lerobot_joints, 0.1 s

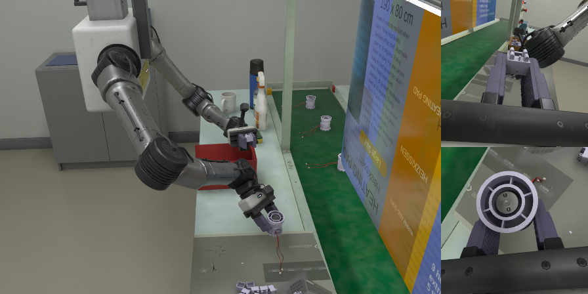R joints 51 63 -91 107 16 -69 -63, 478 -420 881, 52 -40 -75, -70 -71 -10, 41. L joints 33 11 -68 92 -25 13 -119, 434 -180 1028, 20 -96 19, -98 -21 0, 21. Torso joints 441. Base. Camera 327 -1498 1712, 1 88 -47, 100 -3 -4
{"right_j1.pos": 51.0, "right_j2.pos": 63.3, "right_j3.pos": -90.7, "right_j4.pos": 107.4, "right_j5.pos": 15.6, "right_j6.pos": -69.3, "right_j7.pos": -62.7, "right_grip.pos": 44, "left_j1.pos": 33.2, "left_j2.pos": 11.3, "left_j3.pos": -68.0, "left_j4.pos": 92.1, "left_j5.pos": -25.2, "left_j6.pos": 12.8, "left_j7.pos": -118.6, "left_grip.pos": 23, "t1.pos": 440.6, "forward.pos": 0.0, "left.pos": 0.0, "turn_left.pos": 0.0}

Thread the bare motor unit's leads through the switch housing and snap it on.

{"right_j1.pos": 54.2, "right_j2.pos": 67.6, "right_j3.pos": -88.2, "right_j4.pos": 111.9, "right_j5.pos": 23.6, "right_j6.pos": -67.8, "right_j7.pos": -66.5, "right_grip.pos": 33, "left_j1.pos": 33.2, "left_j2.pos": 11.3, "left_j3.pos": -68.0, "left_j4.pos": 92.2, "left_j5.pos": -25.2, "left_j6.pos": 12.8, "left_j7.pos": -118.6, "left_grip.pos": 0, "t1.pos": 440.6, "forward.pos": -0.1, "left.pos": 0.1, "turn_left.pos": 0.0}
